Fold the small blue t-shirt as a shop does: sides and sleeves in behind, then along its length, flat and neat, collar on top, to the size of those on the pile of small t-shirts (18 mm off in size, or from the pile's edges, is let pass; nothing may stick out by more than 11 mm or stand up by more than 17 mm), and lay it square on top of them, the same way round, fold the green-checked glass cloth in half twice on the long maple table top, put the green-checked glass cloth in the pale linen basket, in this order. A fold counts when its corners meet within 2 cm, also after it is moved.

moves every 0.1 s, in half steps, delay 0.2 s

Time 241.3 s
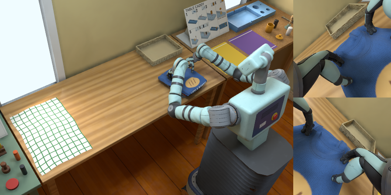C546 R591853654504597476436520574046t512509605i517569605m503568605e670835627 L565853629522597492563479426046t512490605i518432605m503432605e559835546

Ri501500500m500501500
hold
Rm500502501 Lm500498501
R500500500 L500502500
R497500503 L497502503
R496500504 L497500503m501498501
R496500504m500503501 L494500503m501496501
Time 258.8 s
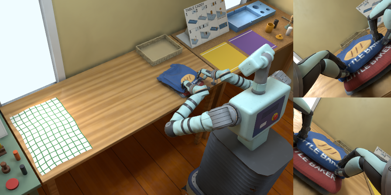C546 R606854635460590517440461570006t513526606i518543606m503545606e705856615 L581854612491591541560538429003t514472606i519456606m503455606e554846522

Li498511495m500507497
Ri498489496 Lt501480493
hold
R500498497501500501500 L500498497501500501500
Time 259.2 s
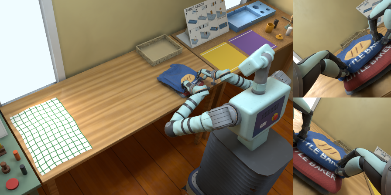C546 R606854635460590517440461570004t513527605i519543605m504545606e705856615 L581854612491591541560538429003t514471606i520456606m504455606e554846522

R500496497503500503500m500493497 L500498497503500503500
R503494497504500504500 L501496499503500503500
R503492494504500504500 L502494496504500504500
R503492494507500505500 L503494494507500505500e494496497
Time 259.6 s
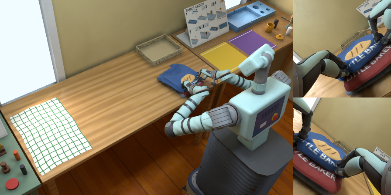C546 R606854635459589518441459569004t513527605i520541605m504545606e705856615 L581854611489590542560539430003t514471606i520456606m504455606e554846522

R505494493507500505500 L505494493507500505500e494496497
R506494492505500506500 L505494493505500506500e497498497
R507494490505500506500 L507494493504500504500
R510496491 L509494492503500503500
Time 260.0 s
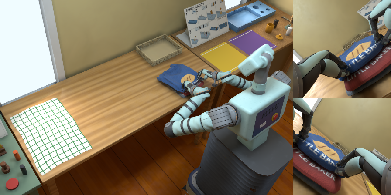C546 R607853634456587522443454568004t513527605i520541605m503545606e707856614 L582853611486588546558544432002t514471606i520456606m504455606e553846521

R512496486 L509496489
R515496484 L512498486
R513498482 L513496485
R510498488 L510496488
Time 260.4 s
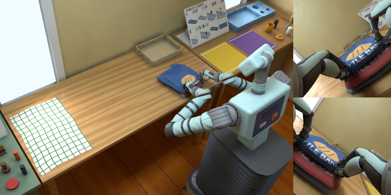C546 R609853632454586524444451567004t513527605i520541605m503545606e710857612 L584853609485587547557547433002t514471606i520456606m504455606e554847520

R507496490 L506498492
hold
hold
hold
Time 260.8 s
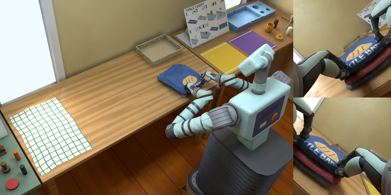C546 R611853629454586524444451567004t513527605i520541605m503545606e711858610 L585853607485587547557547433002t514471606i520456606m504455606e556849519

R501498499
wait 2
R503498497 L504496496501500501500
R504498496501500501500 L506498495
R506498492504500502500 L506498492504500502500
R509498489506500503500 L507498490506500503500
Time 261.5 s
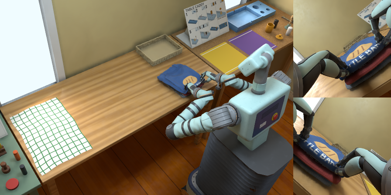C546 R611853629454586524444451567004t513527605i520541605m503545606e712858610 L586853607484587547557547433002t514471606i520456606m504455606e556849519

R510498488504500504500 L509498489504500504500
R510498488504500504500 L509498489504500504500
R509498489504500504500 L509500489504500504500
R509498489504500504500 L507500490504500504500
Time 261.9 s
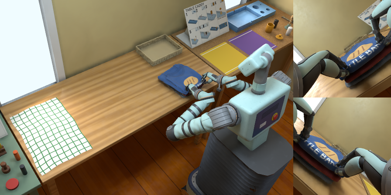C546 R613853627452584527445448565004t513527605i520541605m503545606e714859608 L587853605482585550556551434002t514471606i520456606m504455606e556850518

R510498488 L507498490506500503500e497498497
R509498489504500502500 L509498489504500502500e497498497
R507498490506500503500 L507498490503500503500
R506500492 L506498495
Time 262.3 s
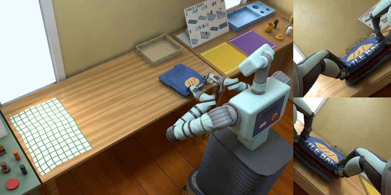C546 R614853625450582529446445564004t513527605i520541605m503545606e717860606 L588853603480582553555554436002t514471606i520456606m504455606e557851516

hold
hold
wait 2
R503498494496500496500e495498507 L506498495497500497500
R506498489489500491500t501512496i497497498m500499498 L509500492492500494500t500488496i497504498m500501498
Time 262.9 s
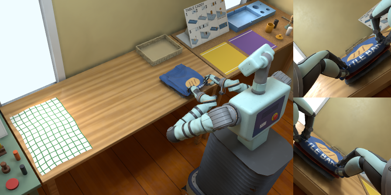C546 R615853624449581530447443563004t513527605i520541605m503545606e719860605 L589853602479582554554555437002t513471606i520456606m504455606e557851516

R505498490486500488500t500497499i498511501m500511500 L507500493488500490500t499504499i499490501m500489500
R505498493486500488500t500485499i500522501m500522500 L506498495486500488500t499517499i499481500m500479500
R503496494486500488500t500482500i499523500m500519500 L504496496486500488500t500521499i499478499m500482499
R503494494486500488500t500485500i499516499m500513499 L504494496486500488500i499482499m500487499
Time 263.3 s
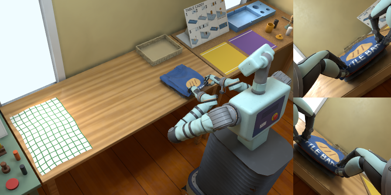C546 R616854623454585525444450566006t513528605i519544606m503548606e716860605 L591854601483586549556549434005t513470605i518454606m503452606e559853516

R504494496486500488500i499509498 L503494494488500490500t500508499i499491499m500493499e512506510
R504494496486500488500t500498499i500504499 L503494494488500490500t500502500m500496500
R503492494488500490500 L504492496488500490500
R503490494491500490500i500501500e473500503 L504490496489500491500
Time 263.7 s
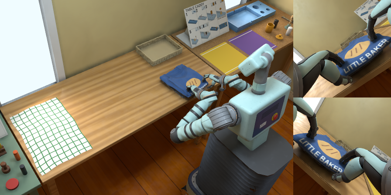C546 R617854622462591515440463571043t513511605i518566606m503567605e711862605 L592854600491591540560537429045t513490604i518432605m503433605e563855518

R504490496492500491500 L503490494493500493500
R503490494492500494500 L503490494495500494500
R503488494495500494500 L505488493492500494500
R505484493495500494500 L503486494492500494500
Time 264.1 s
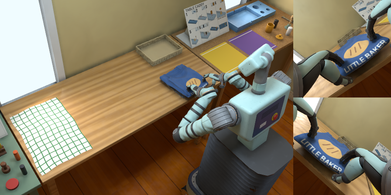C546 R618852621469595507438474573045t513511604i518568605m503568605e705862605 L592852599498595532562526426046t513490605i517431605m503432605e567857519

R504482496493500493500 L503484497495500494500
R503482497492500494500 L503480497495500494500
R500480500 L501480499
R500480500499500499500 L500480500497500500500
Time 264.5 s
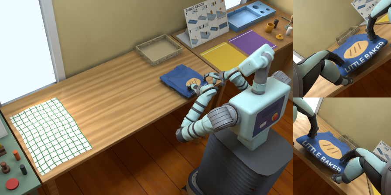C546 R619850620473596502436480575045t513511604i518568605m503568605e700863603 L593850598503596527563519425046t513490605i517431605m503432605e572859522

R499474501497500497500 L499474501496498498500e520500525
R496468504497500497500 L498468504497498497500e528498531
R493468507496500496500e462484521 L494468508497500497500
R491470511495500494500e469476537 L491472511494500497500
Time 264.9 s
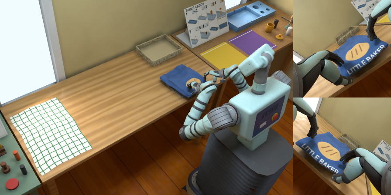C546 R619846620475597499436484575045t513511604i518568605m503568605e693863603 L593846598505597524564515425046t513490605i517431605m503432605e578860527

R487478518496500493500e470476533 L487478518493500495500
R481484523496500493500e479472536 L482484522492500497500
R476486530496500493500e485466546 L473488524492500497500
R473488536496500493500e483466543 L468488530493500498500e466474528
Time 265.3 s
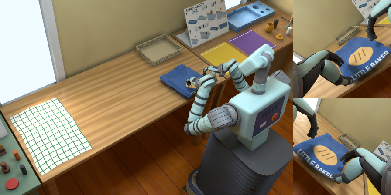C546 R616840623479598496435490575045t513511604i518568605m503568605e685858608 L591840602508598520564510424046t513490605i517431605m503432605e586859534

R469490540495500494500 L463490537493500498500e434462523
R466490542496502493500 L459490538493498495500e417452516
R464492544496500493500 L459490538493498495500e412446510
R466494542496500493500 L459492538493500495500e432450511
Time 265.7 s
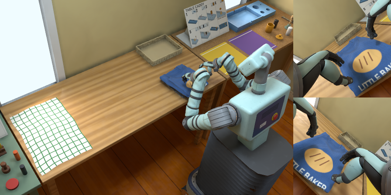C546 R610838631485598492435497576045t513511604i518568605m503568605e681851617 L584839609510599513564503423046t513490605i517431605m503432605e581854541

R467494541496500493500 L460492537494500497500e458460514
R469494540497500494500 L465494535494500497500
R470496538 L466498534496500498500
R472500537 L469500534
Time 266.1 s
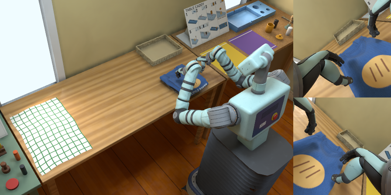C546 R602838641492599488435504576045t513511604i518568605m503568605e675844622 L575838618513599507565497424046t513490605i517431605m503432605e567843544

R472504534 L469500534
R472504534 L470504533
R470508536 L470508533
R472510534500500500500 L470510533
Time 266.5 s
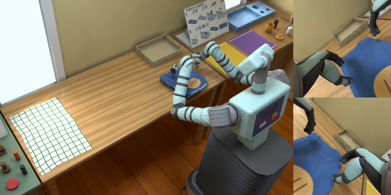C546 R596838650493599487435505576045t513511604i518568605m503568605e671839625 L567838626514599504565494424046t513490605i517431605m503432605e564838548

R473510533 L472510531
R476512530 L476510527
R481510523 L481508523
R485508519 L485508519
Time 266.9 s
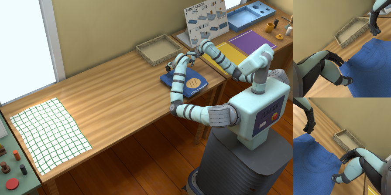C546 R589841658493599486435506576045t513511604i518568605m503568605e668834627 L561841634514599504565494424046t513490605i517431605m503432605e562834550

R488504514 L490504512
R494502508 L494502508
L497500503
hold
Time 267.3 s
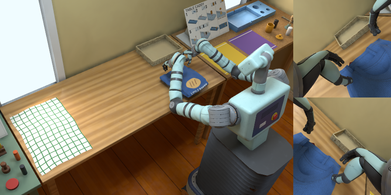C546 R585843663493599486435506576045t513511604i518568605m503568605e666831628 L557843639514599505565494424046t513490605i517431605m503432605e561831551

R501496499
hold
hold
R503500497 L501498499500498500500
R503502497500498500500 L503500497500496500500
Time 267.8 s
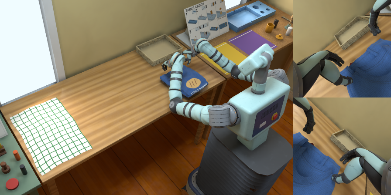C546 R585844664493599487435506576045t513511604i518568605m503568605e666830628 L556844639514599505565495424046t513490605i517431605m503432605e561831552

R503506497500496500500 L503500497500494500500
R504508496500496500500 L503502497500494500500
R506510497501494499500 L502506496500492500500
R504512499501494499500 L503508494500490500500
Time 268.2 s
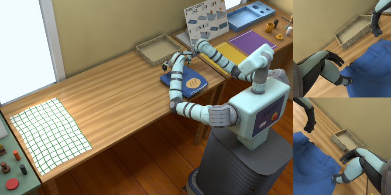C546 R585845664493599487434506575045t513511604i518568605m503568605e666831628 L556844639514599505567495426046t513490605i517431605m503432605e562831552

R504512499503494500500 L502508496500490500500
R503512497501494501500 L503510497500490500500
R503512497500494500500 L503512497500490500500
R503512497 L503512497500492500500
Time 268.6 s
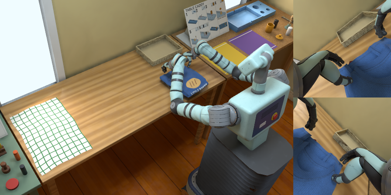C546 R586849664494599488430505572045t513511604i518568605m503568605e668833628 L556847639514599506572494431046t513490605i517431605m503432605e563833552

R503512497500498500500 L502514496501492501500
R500512497500498500500 L500516497501492501500
R500510497 L501516499500496500500
R501510499 L501516499
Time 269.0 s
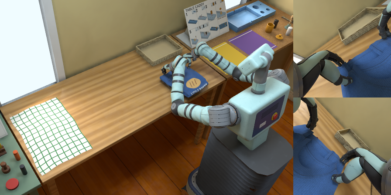C546 R586852664495599487429505570045t513511604i518568605m503568605e669834627 L557851639513599508577495436046t513490605i517431605m503432605e564835551

R501506499 L500512497
R503504497 L500506497
hold
L503500497
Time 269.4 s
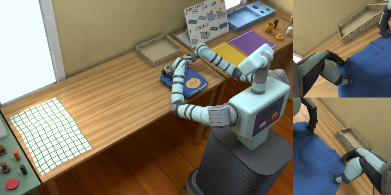C546 R586854664495599487428505569045t513511604i518568605m503568605e669835627 L557854639513599507577495437046t513490605i517431605m503432605e565836550

hold
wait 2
R500500497501500499500 L501500499497500500500
R500500497503500497500t500500501 L501502499494500500500
hold
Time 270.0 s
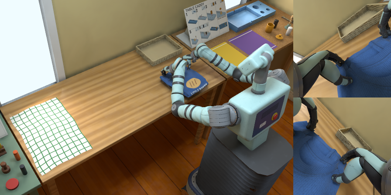C546 R586855664495599488428505570045t513511604i518568605m503568605e670835627 L557855639513599507578495437046t513490605i517431605m504431605e565836550

R501500499t500499501m500501501
Lm500501501
Rt499499500
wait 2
R499500501t500504499i500495500m500495500 L499502501499504499500t500495499i500505500m500505500
R497500503499502499500 L497502503499506499500t500495500
